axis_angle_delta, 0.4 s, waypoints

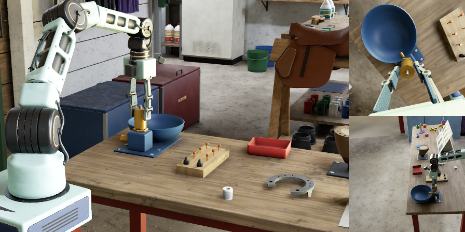R 639 130 955, 1 0 -100, -19 -98 0, 50. Base. Camera -882 -935 1470, 82 50 -27, 52 -85 1

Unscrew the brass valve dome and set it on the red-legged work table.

position: -0.1 -0.1 0.0; rotation: 0.00 0.03 -1.00 17.2
base: 0.0 0.0 0.0
